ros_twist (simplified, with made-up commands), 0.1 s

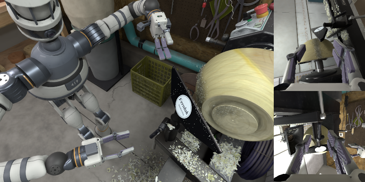R 503 -89 908, 55 83 -11, -82 56 10, 43. L 460 225 1105, 73 -63 -26, -20 17 -97, 72. Camera 679 -229 1459, -41 49 -77, 80 60 -4

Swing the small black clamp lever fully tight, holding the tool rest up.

finished: true
